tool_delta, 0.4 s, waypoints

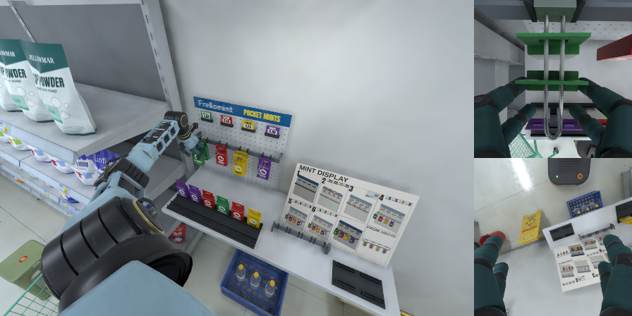R 349 170 21, 0 100 0, -70 0 71, 112, tips 19 -66 131, 19 66 131, -19 66 131, -19 -66 131. L -203 530 665, 13 95 27, 91 0 -42, 52, tips 19 34 131, 19 -35 131, -19 -29 131, -19 28 131. Base. Head 45 40. Camera 762, 0 64 77, 100 0 0

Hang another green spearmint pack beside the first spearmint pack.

R500500500500500500500i500500500m500500500r500500500 L510499505500501500484t500497500i500508499m500501500r500499500 B500500500 E499500
